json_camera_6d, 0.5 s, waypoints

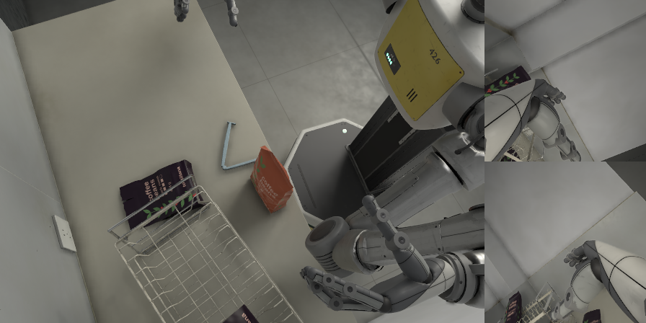R -68 -312 821, 5 97 -26, -94 -4 -34, 94, tips 10 -3 134, 25 107 136, 6 107 135, -11 108 131. L 131 98 491, -74 -68 3, 67 -71 21, 104, tips 9 10 133, 25 -112 135, 7 -113 135, -11 -113 131. Camera 1047, 4 -35 -94
{"right": {"position": [-0.068, -0.312, 0.821], "rotation": [0.342, -0.258, -0.904, -0.938, -0.039, -0.344], "gripper": 0.094, "thumb": [0.010, -0.003, 0.134], "index": [0.025, 0.107, 0.136], "middle": [0.006, 0.107, 0.135], "ring": [-0.011, 0.108, 0.131]}, "left": {"position": [0.131, 0.098, 0.491], "rotation": [0.119, -0.179, -0.977, 0.667, -0.714, 0.212], "gripper": 0.104, "thumb": [0.009, 0.010, 0.133], "index": [0.025, -0.112, 0.135], "middle": [0.007, -0.113, 0.135], "ring": [-0.011, -0.113, 0.131]}}

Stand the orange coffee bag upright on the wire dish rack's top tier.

{"right": {"position": [-0.008, -0.157, 0.904], "rotation": [0.303, 0.024, -0.953, -0.917, 0.280, -0.285], "gripper": 0.096, "thumb": [0.010, -0.005, 0.134], "index": [0.025, 0.107, 0.136], "middle": [0.007, 0.106, 0.135], "ring": [-0.011, 0.108, 0.131]}, "left": {"position": [0.131, 0.099, 0.491], "rotation": [0.121, -0.178, -0.977, 0.668, -0.713, 0.213], "gripper": 0.104, "thumb": [0.009, 0.010, 0.133], "index": [0.025, -0.112, 0.135], "middle": [0.007, -0.113, 0.135], "ring": [-0.011, -0.113, 0.131]}}
